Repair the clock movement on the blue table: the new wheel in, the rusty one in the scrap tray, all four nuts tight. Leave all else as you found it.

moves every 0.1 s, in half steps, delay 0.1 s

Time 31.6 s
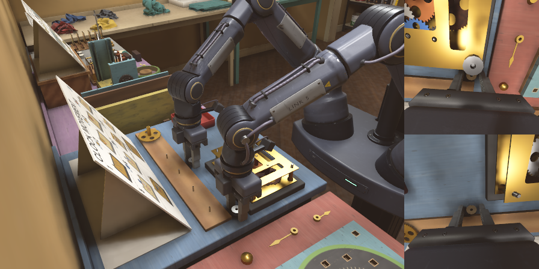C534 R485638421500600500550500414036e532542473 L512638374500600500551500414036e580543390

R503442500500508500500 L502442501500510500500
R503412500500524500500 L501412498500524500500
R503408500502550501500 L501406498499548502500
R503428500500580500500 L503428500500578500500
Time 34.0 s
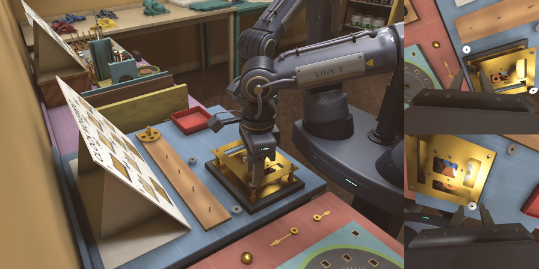C534 R527617428500600500420500561036e576520477 L522617380500600500486500599036e596537366

L502498501
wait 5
R502500501
hold
hold
L502500501
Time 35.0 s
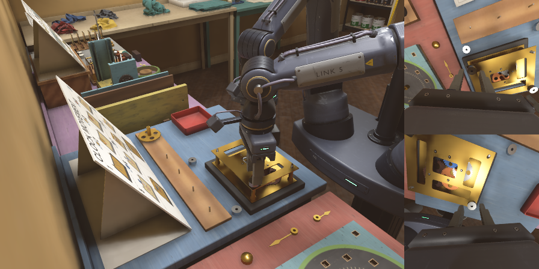C534 R527617428500600500420500561036e576520477 L522617380500600500487500599036e596537366

R502506501 L502506501
R502512504e502502487 L502514501
R502518504e505502479 L502520501
R502520501e505502476 L502520501
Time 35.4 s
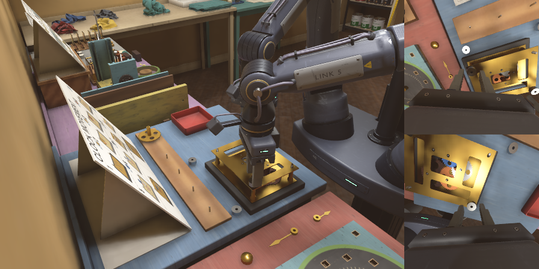C534 R527619429500600500420500561036e576520476 L522619380500600500487500599036e596537366

R503518500e504502478 L502516501
R502512501500500500464e503502482 L503512500500500500464
Re503502490
hold
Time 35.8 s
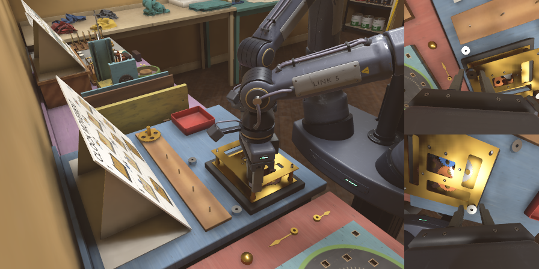C534 R527622429500600500420500561036e577520472 L522622380500600500487500599036e595538366

hold
hold
hold
R502498501500492500500 L502498501499492502500
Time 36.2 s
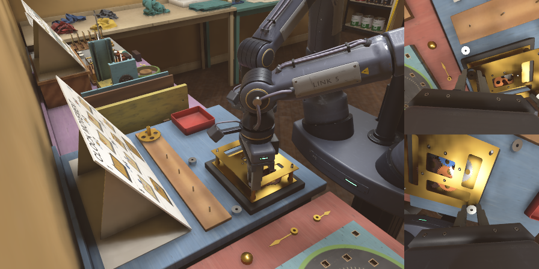C534 R527622429500600500420500561021e577520471 L522622380500600501487499599021e595538366

R502500501500450500500 L502498501499450502500
R502498501500404500500 L502498501498404499500
R502498501500380500500 L502498501498380499500
R502498501500376500500 L502498501500376500500
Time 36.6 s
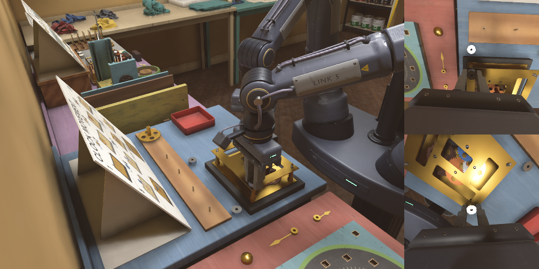C534 R527622429500600500402500520021e575520474 L522622380500600500445500583021e595537368

R502498501500376500500 L502498501500374500500
R502498501498374499500 L503498500500374500500e496488539
R502498501498376499500 L503498500500376500500
R502498501500376500500 L503498500498376499500
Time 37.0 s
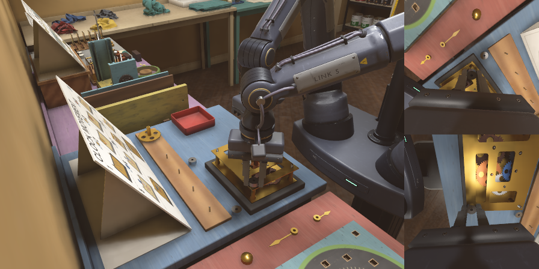C534 R527622429500600500423500436021e570521479 L522622380500600500400500509021e595534375

R502498501500376500500 L503498500498374499500
R502498501500374500500 L503498500500374500500
R502498501500376500500 L503498500501376498500
R502500501500374500500 L503498500501374498500
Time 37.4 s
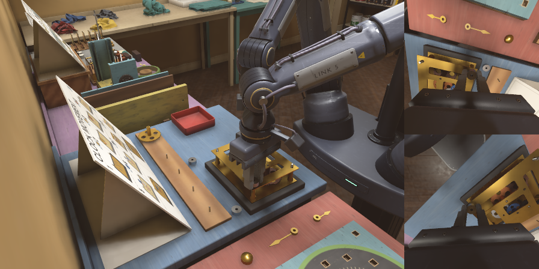C534 R527622429500600500502500400021e566522483 L522622380500600500431500428021e594533382

R502500501500376500500 L503498500501376498500
R502500501500374500500 L503498500501374498500e491500543
R502498501500376500500 L503498500501376498500
R502498501500374500500 L503498500500374497500
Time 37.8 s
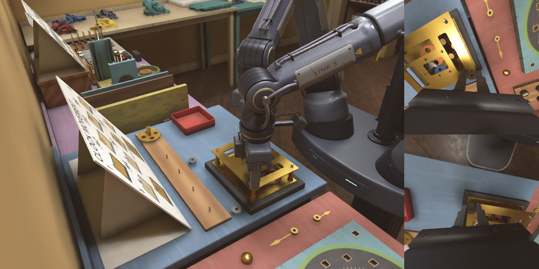C534 R527622429500600500579500439021e563522486 L522622380500600500513500401021e593532389

R502498501500374500500 L504498501500374497500
R502498501500374500500 L504498501500374500500
R502498501500376500500 L504498501500378500500
R502500501500376500500 L503500500498376499500e487512548
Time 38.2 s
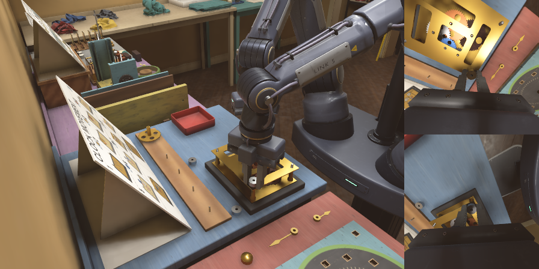C534 R527622429500600500597500525021e560523488 L522622380500600500586500449021e592533398

R502500501500376500500 L503500500498378499500
R502500501500374500500 L502500501500374500500
R502498501500378500500 L502500501500378500500
R502498501500376500500 L503500500498376499500
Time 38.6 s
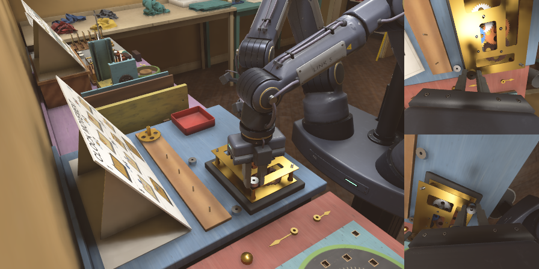C534 R527622429500600500541500591021e558524490 L522622380499600500593500536021e590535407

R502500501500376500500e493504502 L503500500498376499500e483524547
R502500501500374500500 L503500500500374500500
R502500501500376500500 L503500500500376500500
R502500501500384500515 L503500500500384500514
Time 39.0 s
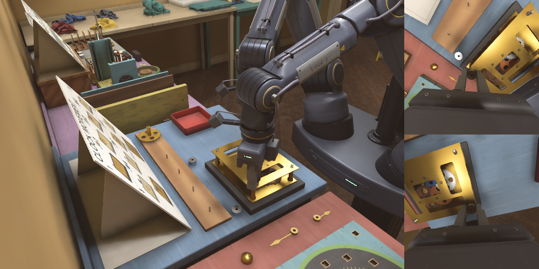C534 R527622429500600500456500590021e556525491 L522622380499600500532500595021e588539416

R502500501500422500511 L503500500500424500511
L503500500500472500500
hold
hold
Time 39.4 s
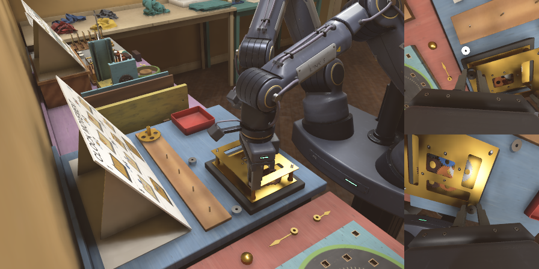C534 R527622429500600500421500561031e555526492 L522622380499600500487500599028e586542421

L500498500500500500500
R503498500500508500500 L500498500500508500500
R501498498500550500500 L503498500500550500500e501494488
R501498498500594500500 L503498500500596500500
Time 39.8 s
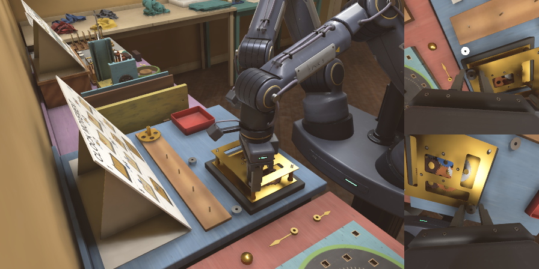C534 R527622429500600500424500565032e555526492 L522622380500600500492500600032e586542421

R503498500499620502500 L503498500500620500500
R503498500502626501500 L503498500500626500500
R503498500500626500500 L503498500500624500500
R503498500500624500500 L503498500500624500500
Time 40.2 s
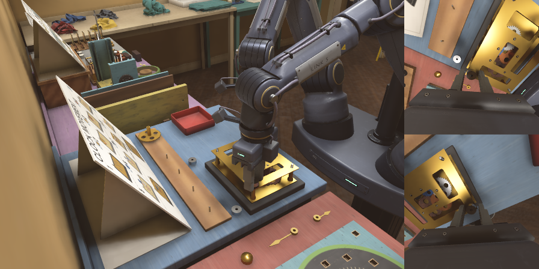C534 R527622429500600500499500600032e557525491 L522622380500600500570500571032e588538414

R503498500500624500500 L502498501500624500500e508486459
R503498500500624500500 L502498501502624501500
R502500501500624500500 L503498500502622501500
R502500501500626500500 L504498498500624500500
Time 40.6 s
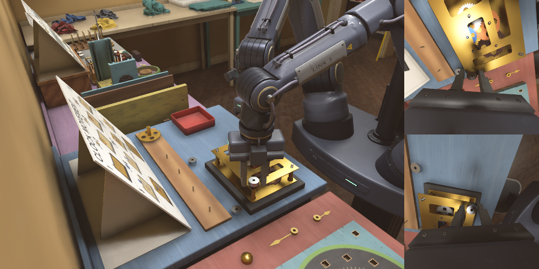C534 R527622429500600500577500564032e559524489 L522622380500600500600500491032e590534405

R503498500500624500500 L503500500500626500500
R503498500500626500500 L502500501500626500500e503498462
R503498500500626500500 L502498501500626500500
R502498501500624500500 L502498501500624500500
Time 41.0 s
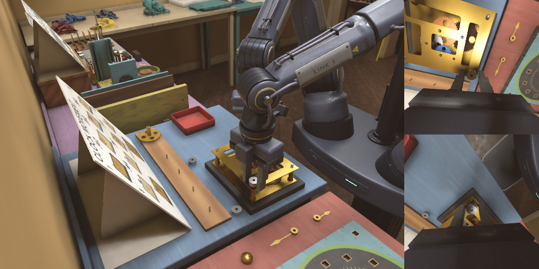C534 R527622429500600499598500479032e561523488 L522622380500600500555500416032e592532396

R502498501500624500500 L503498500500624500500
R503500500501626498500e515494479 L503498500500626500500
R503500500500624500500 L502498501500624500500
R501498498500624500500 L502498501500622500500
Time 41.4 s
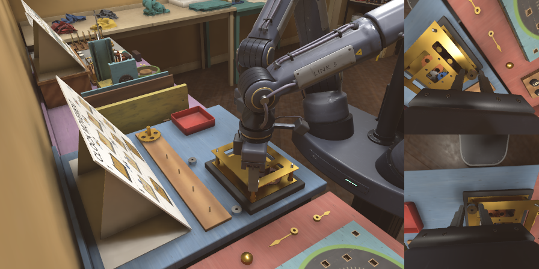C534 R527622429500600500545500411032e564522485 L522622380500600500468500405032e594532387

R502498501500624500500 L503498500500624500500
R502498501500624500500 L503500500500624500500e502506470
R503500500500622500500 L502500501502622501500
R503500500500626500500 L502498501502626501500
